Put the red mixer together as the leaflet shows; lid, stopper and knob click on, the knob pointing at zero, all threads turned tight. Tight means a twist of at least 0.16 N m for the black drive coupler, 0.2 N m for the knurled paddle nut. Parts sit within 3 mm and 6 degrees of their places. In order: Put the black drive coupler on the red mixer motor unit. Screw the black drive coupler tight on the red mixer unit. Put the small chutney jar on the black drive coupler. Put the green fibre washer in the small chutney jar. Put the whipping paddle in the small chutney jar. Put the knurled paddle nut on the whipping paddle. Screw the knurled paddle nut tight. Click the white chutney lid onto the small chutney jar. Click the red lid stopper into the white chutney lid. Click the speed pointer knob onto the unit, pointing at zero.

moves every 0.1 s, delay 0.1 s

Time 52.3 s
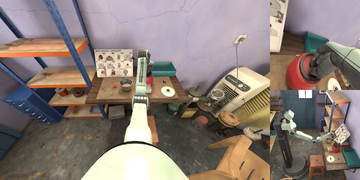C546 R525627432500600501563499577024t518533648i531577650m508576649r486550570e505614330 E500546

R498501501500538499500t503508499i499496499m500498499
R499500501499531498500t501502500i500499500m500499500r500500501
R499500501499523498500t500499500i500501500m500500499
R499501501500513499500m500501500r500499501
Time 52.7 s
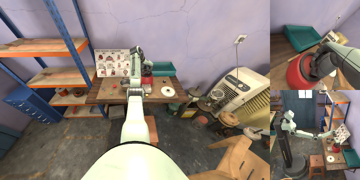C546 R525627432501600500593499536025t517533648i531577650m508577650r486550569e497602336 E500546

Rt501499500i500501500
Rt502499500i500501500m500501500
Rt502496500i500503500m500503500
Rt502494500i500504500m500505500
Rt502494500m500503500
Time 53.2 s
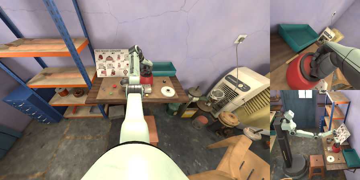C546 R524627432502600500596498529029t517531648i531579650m508579649r486550569e496597338 E500546

R500500500500498500500
R500500500500490500500t501497500
R501500500500480500500
R501500500500471500500t500500501i500501500r500500501
